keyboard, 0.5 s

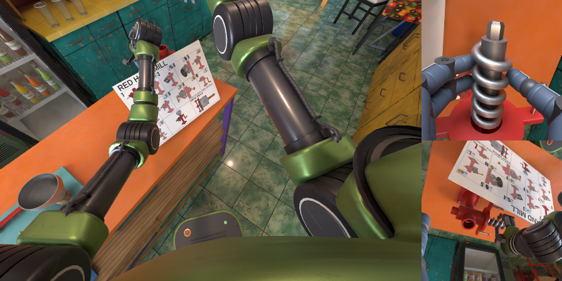R -53 214 676, -8 99 -12, -9 -13 -99, 126, tips 0 -75 146, 12 74 147, -12 74 147. L -300 499 650, -16 97 16, -79 -22 57, 31, tips 0 23 144, 12 -24 146, -12 -25 146. Base. Camera 673, 0 87 50, 100 0 0

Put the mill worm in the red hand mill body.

L> d4 w5 x15
